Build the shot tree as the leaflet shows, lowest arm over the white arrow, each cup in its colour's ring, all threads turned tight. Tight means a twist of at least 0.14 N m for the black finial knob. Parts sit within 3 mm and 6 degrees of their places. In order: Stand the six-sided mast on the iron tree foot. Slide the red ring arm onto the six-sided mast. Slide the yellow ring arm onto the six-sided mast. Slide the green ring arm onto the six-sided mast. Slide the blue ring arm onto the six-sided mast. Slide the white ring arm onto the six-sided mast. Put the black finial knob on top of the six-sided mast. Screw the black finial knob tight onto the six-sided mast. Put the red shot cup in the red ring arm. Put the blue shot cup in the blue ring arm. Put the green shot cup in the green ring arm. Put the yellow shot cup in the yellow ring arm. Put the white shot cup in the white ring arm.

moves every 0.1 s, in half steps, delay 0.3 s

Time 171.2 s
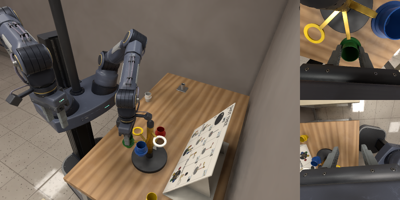C538 R428615369500600500411500545053e376551428 L482668398500600500483500402039e486583472

L500498502500500500500
L500498502
hold
hold
R500500502498500500510 L500496502
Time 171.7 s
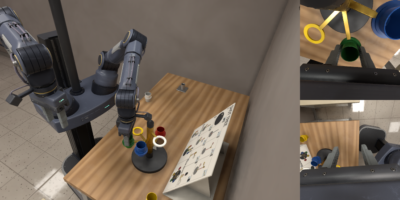C538 R428615369500600500411500545053e376551428 L482668398500600500482500402059e486583472

R512508498498494500500 L500488502
R526520493496488500500 L500476504
R548534487494480502500 L504460510
R565548480492472502500 L509446518
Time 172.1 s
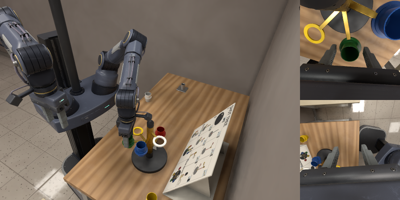C538 R429615369500600500410500543062e377551428 L482668398500600500482500402064e486582472

R577558476490466502500 L519442537
R579560472488464502500 L530446555
R585562471486462502500 L540446575
R587562471488462500500 L545448585
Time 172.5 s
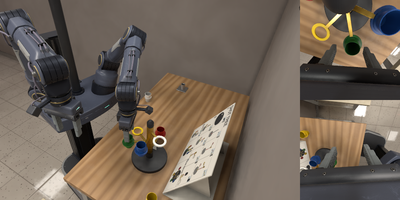C538 R443626364498600494403500523063e391553426 L485657403500600500482500402064e486578477

R587564471488462498500 L549450591e519464587
R585562469488462498500 L547452591e513470586
R585562469488462498500 L549454591
R587562469486462496500 L549452591
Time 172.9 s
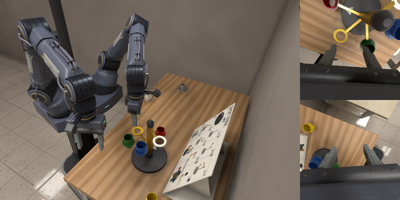C538 R459638359500599487400500500063e407559422 L493648418500600500482500402064e489569494

R587562469486462494500 L549452591
R585560471488464494500 L545452589
R587562469490464494500 L547452591
R589562469488462494500 L549452589
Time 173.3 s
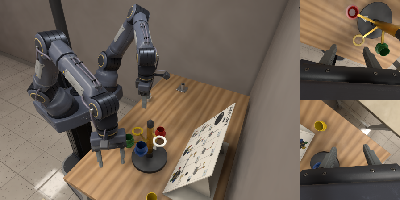C538 R479653352506597478404500471063e420568417 L504637439500600500482500402064e488563512

R589562469488462494500 L547454589
R585562473490462492500 L547452589
R575564476490464492500 L547450591
R559562480490466492500 L547452589
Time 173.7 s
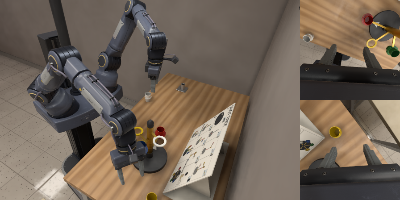C538 R497667346515595474415499447063e431581410 L514628457500600500482500402064e482559526

R538550489492474492500 L543456585
R520538493496482494500 L540458579
R508518498498490496500 L530466561
L521478541
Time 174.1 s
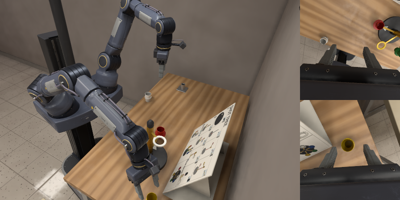C538 R508678343524593474427499431063e436593404 L522620473500600500482500402064e475556536

L511488520
hold
hold
hold
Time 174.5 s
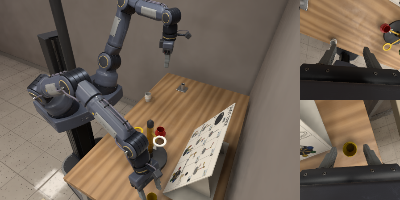C538 R509681342527593474431500428063e436595402 L527615482500600500482500402064e473556539

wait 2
R496498500 L496500500
L494500500
hold
L496498500
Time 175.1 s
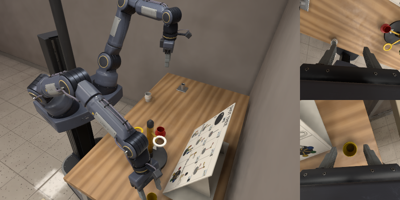C538 R509680342527593474430500428063e436595402 L527615482500600500482500402064e473556538

hold
L498498500
R498506500
R500520502
R500534504
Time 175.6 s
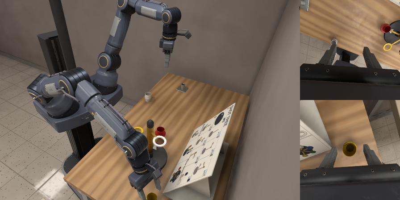C538 R509680342527593474430500428063e436595402 L527615482500600500482500402064e473556539

R500544504
R500540502
R498532500
R498516500
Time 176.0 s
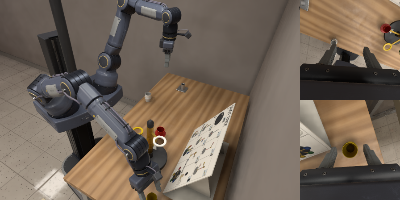C538 R509687343527593474431500428063e438598402 L527615482500600500482500402064e473556539

hold
hold
R498498500500500500492
R498498500
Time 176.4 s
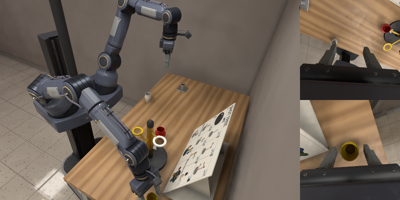C538 R509691343527593474430500428063e439600401 L527615482500600500482500402064e473556539

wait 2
R498498502500500500492
hold
R498498500500500500492
R498498500
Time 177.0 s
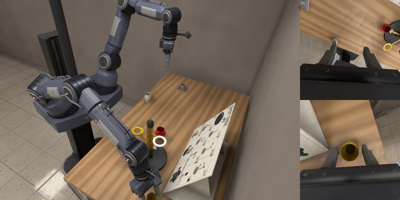C538 R509691343527593474430500428049e439601401 L527615482500600500482500402064e473556539

R498498500500500498492
hold
R498496500500500500492
R498488502
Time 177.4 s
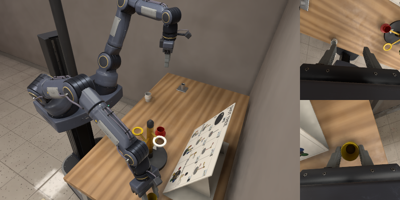C538 R509691343527593474430500428040e439601401 L527615482500600500482500402064e473556539

R498478502
R498462500
R496454500
R498458500
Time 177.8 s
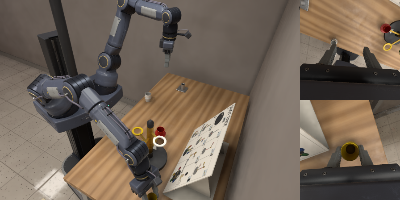C538 R509690343527593474430500428039e438599401 L527615482500600500482500402064e473556539

R498470502
R498484500
hold
hold
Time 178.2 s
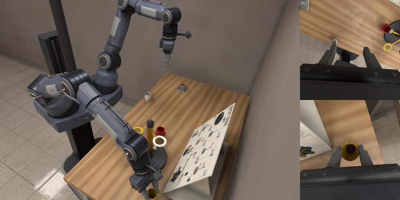C538 R509682343527593474431500428039e437596402 L527615482500600500482500402064e473556539

hold
R490484506
R480466513
R467444519
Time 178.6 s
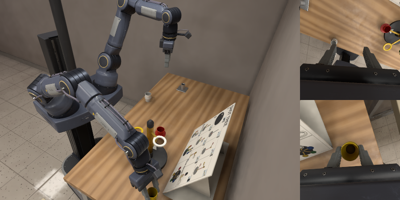C538 R509681342527593474430500428039e437595402 L527615482500600500482500402064e473556539

R457428523
R449414528e455424531
R445406532500498500500e449424536
R443406532
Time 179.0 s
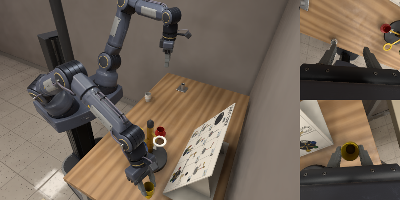C538 R503669346527593474430500428039e431585405 L527615482500600500482500402064e473556539

R443406532
R443404532
R445406532500498502500
R445408532
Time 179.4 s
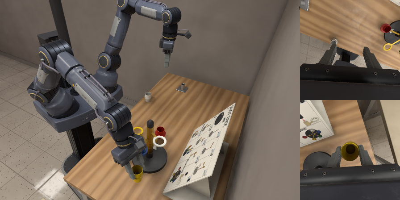C538 R493652352528592474431500427039e419569413 L527615482500600500482500402064e473556538

R445410536
R451426547502498500500
R458444565
R464468583
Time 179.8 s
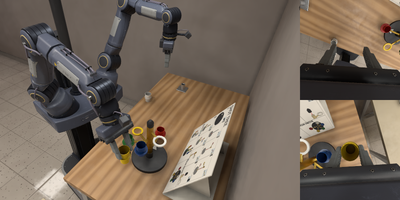C538 R481633358528593474432500427039e404559419 L527615482500600500482500402064e473556538

R471486597
R475496607500498502500
R477500607
R487512600
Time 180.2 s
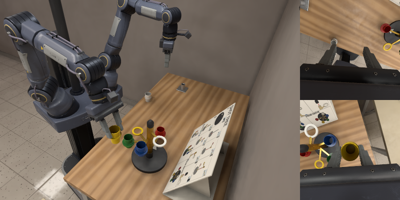C538 R474625375528593475433501426039e390553426 L527615482500600500482500402064e473556538

R499528590
R518550577500498500500
R532566565
R542578559
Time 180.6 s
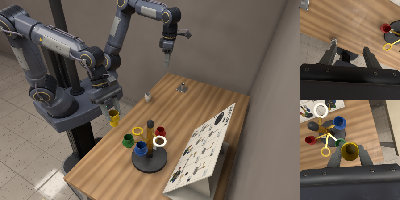C538 R471628395528593475433500426039e383551431 L527615482500600500482500402064e473556538

R544580557502498498500
R544582557
R544580555e581520538
R544580553500498500500
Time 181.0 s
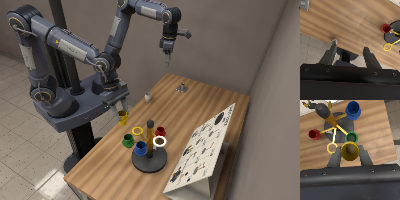C538 R479644408528593475434500425039e395552436 L527615482500600500482500402064e473556538

R539572547
R529556537
R519536525
R508516514
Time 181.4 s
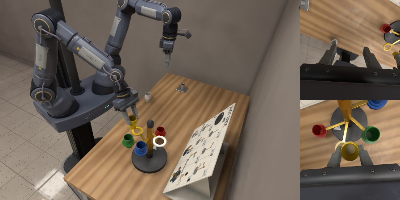C538 R489662420528593476435500424039e412557444 L527615482500600500482500402064e473556538

hold
R498498500
hold
hold
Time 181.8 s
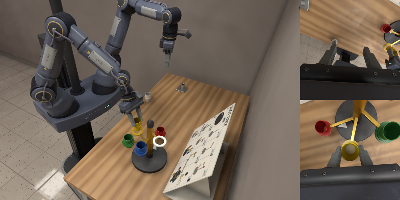C538 R491665422528593476435500424039e416559447 L527615482500600500482500402064e473556538

hold
R496498498
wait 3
R498508498
R498516500
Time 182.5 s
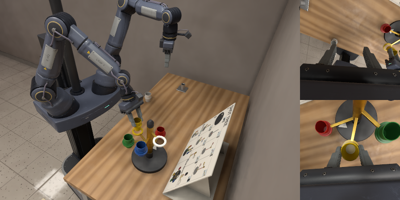C538 R491665422528593476435500424039e416559447 L527615482500600500482500402064e473556538

R498526500
R498530500
R498534500
R498534500
R498526500
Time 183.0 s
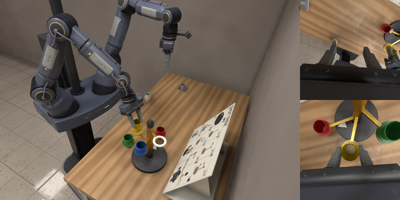C538 R492669422528593476435500424039e420561447 L527615482500600500482500402064e473556538

R498516500
hold
hold
hold
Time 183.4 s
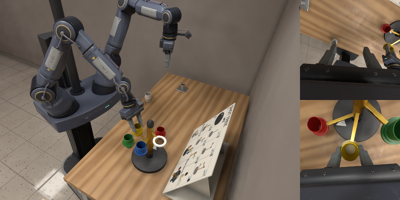C538 R492676422528593476435500424039e424563448 L527615482500600500482500402064e473556538

R496498500500498500525
hold
hold
R498500500
hold
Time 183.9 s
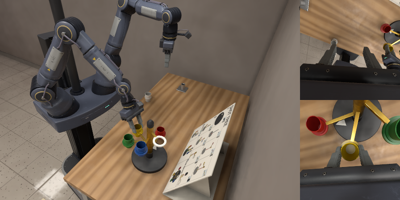C538 R492676422528593476436500424045e424563448 L527615482500600500482500402064e473556538

hold
R496492500 L496498508
R492484502 L497498522500498500500
R490472512 L499498544500494500500
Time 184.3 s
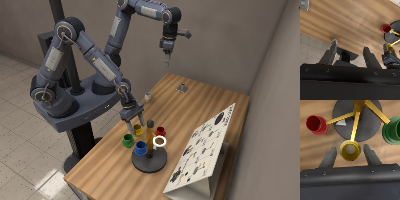C538 R492676422528593476436500424064e424564448 L527615482500600500482500402064e473556538

R489460522500498498500 L502498568500492500500
R491460540500494500500 L500498584500492500500
R498468560500488500500 L501498594500492500500
R508482584500482500500 L503498596500492500500
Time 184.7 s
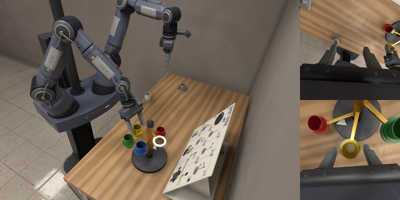C538 R491673424529593476436500423064e419561449 L528615488500600500485500401064e468555542

R515492600500478500500 L503498594500492500500
R517498610500476500500 L502498578500492500500
R517498610500476500500 L500498558
R517500610500476500500 L499498534502496500500
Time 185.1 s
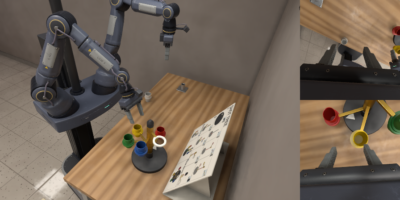C538 R491667437531593479443500418064e416559454 L528615508500600500490500400064e459554546

R517498610500474500500
R517498612502474500500
R517498612502476500500
R517502610500476498500
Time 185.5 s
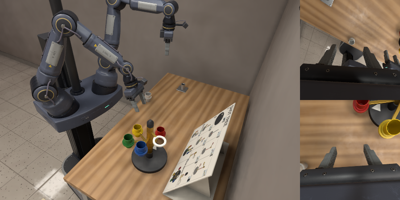C538 R495667460534593484458500409064e417561463 L529615518499600500494500400064e456554547

R517508606500476498500
R517518606500474500500
R515532602500474500500
R515540594500476500500
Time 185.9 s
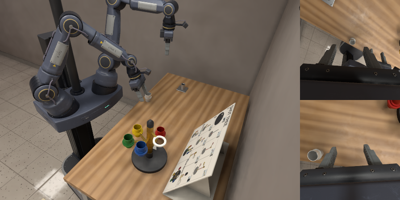C538 R499667483536593490475500403064e420565471 L529615518499600500494500400064e456554547

R513546588502478498500
R510542574502480498500
R506532554502484500500
R503516532
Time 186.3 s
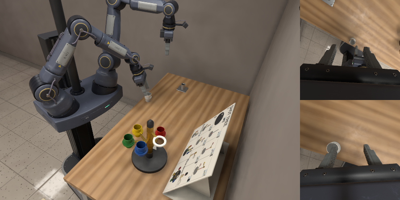C538 R502674503537593497492499400064e426573479 L529615518499600500494500400064e456554547

R500506512
R498500502500498498500
hold
hold
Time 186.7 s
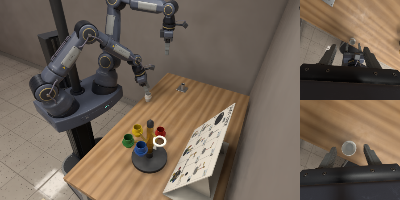C538 R504680513537593501501500400064e429577482 L529615518499600500494500400064e456554547

R498512500
R500528500
R500540500
R500542500
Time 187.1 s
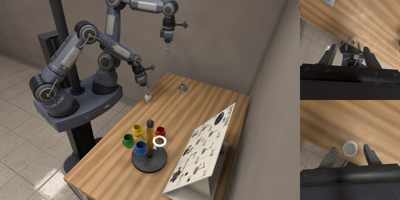C538 R504681513538593501502500400064e429577483 L529615518499600500494500400064e456554547

R498536500
R498524500
R498510500
hold
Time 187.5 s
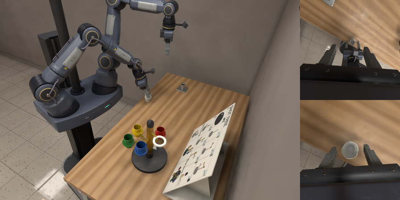C538 R504689513538593501502500400064e432582485 L529615518499600500494500400064e456554547

hold
R498498498500500500492
hold
hold
hold
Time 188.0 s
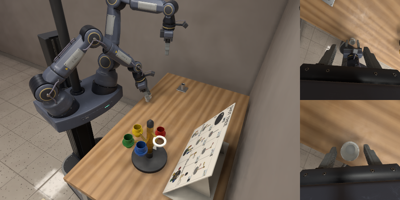C538 R504691513538593501502500400064e432583486 L529615518499600500494500400064e456554547

R496498500500500500492
hold
R498500500500500500492
R498500500
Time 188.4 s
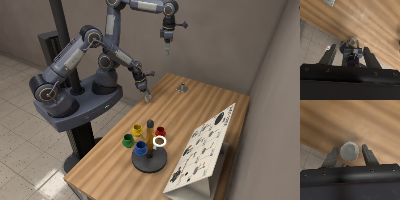C538 R504691513537593501502500400048e432583486 L529615518499600500494500400064e456554547

R498498500500500500492
hold
R498496500
R498488500
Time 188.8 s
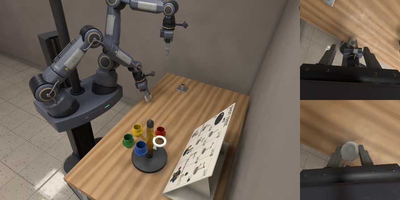C538 R504691513537593501502500400039e432583486 L529615518499600500494500400064e456554547

R498478500500500500492
R498464500
R498454500
R496458500
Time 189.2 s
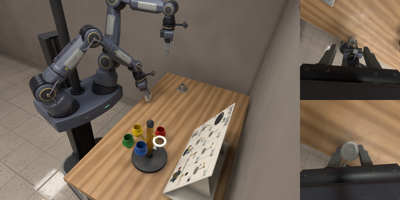C538 R504689514537593501502500400038e432582485 L529615518499600500494500400064e456554547

R498468500
R498484500
R498492500
hold
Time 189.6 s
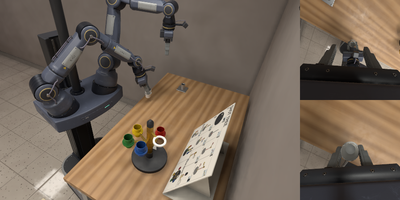C538 R504682513537593501502500400038e429578483 L529615518499600500494500400064e456554547

hold
R506488490500502498500
R517474477500504498500
R531454459500506500500
R540440445500508500500
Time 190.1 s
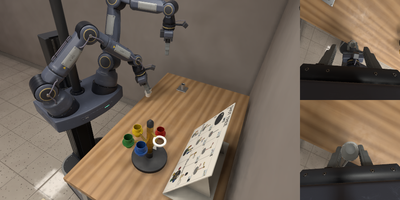C538 R504681513537593501502500400038e429577482 L529615518499600500494500400064e456554547

R548430437500508500500
R554424432500510500500
R556420432500510500500
R556422430500510500500
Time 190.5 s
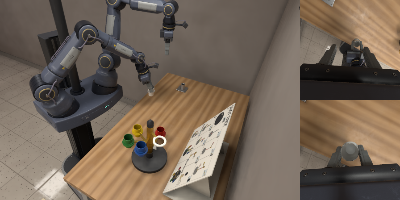C538 R512671505538593499497500400038e431574474 L529615518499600500494500400064e456554547

R554422430500510500500
R552424432500510500500
R548432429498508498500
R544440421498508498500
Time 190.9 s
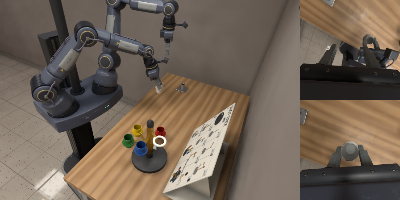C538 R524655491537593497490500400038e434574465 L529615518499600500494500400064e456554547

R533458407500510498500
R521476399500510500500
R513488390500510500500
R509494384500510500500
